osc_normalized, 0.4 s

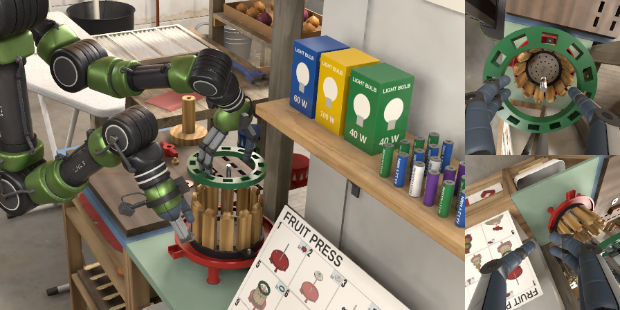R 330 -479 1031, 48 22 -85, 13 94 31, 22, tips 0 -20 145, 12 19 147, -12 19 146. L 506 -300 1049, -4 8 -100, 98 17 -3, 92, tips 0 51 147, 12 -58 147, -12 -58 147. Base. Camera -115 -1528 1773, 41 79 -46, 90 -44 3

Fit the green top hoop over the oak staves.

[0.000, 0.000, 0.000, 0.000, 0.000, 0.000, 0.66, 0.000, 0.000, 0.000, 0.000, 0.000, 0.000, 0.000, 0.000, 0.000, 0.005, -0.002, -0.211, -0.002, 0.002, -0.031, -1.00, 0.000, 0.000, 0.000, 0.000, 0.000, 0.000, 0.000, 0.000, 0.000, 0.000, 0.000, 0.000]
